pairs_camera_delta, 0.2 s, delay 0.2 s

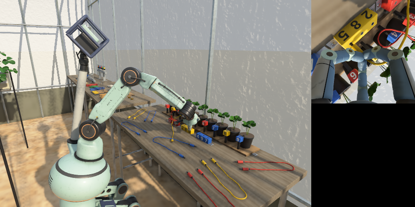R 236 131 1228, 25 38 89, 24 -91 33, 0, tips 0 -7 130, 8 2 135, -8 3 135. Base. Camera 561, -1 -95 -30

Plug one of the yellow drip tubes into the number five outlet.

position x=+0 y=+11 z=+3 rotation rx=-0.1 ry=+0.0 rz=+0.2 grip=+19 thumb thumb_x=+0 thumb_y=+15 thumb_z=-13 index index_x=-28 index_y=-14 index_z=-29 middle middle_x=+27 middle_y=-13 middle_z=-28 | base forward=+0 left=+0 turn_left=+0.0
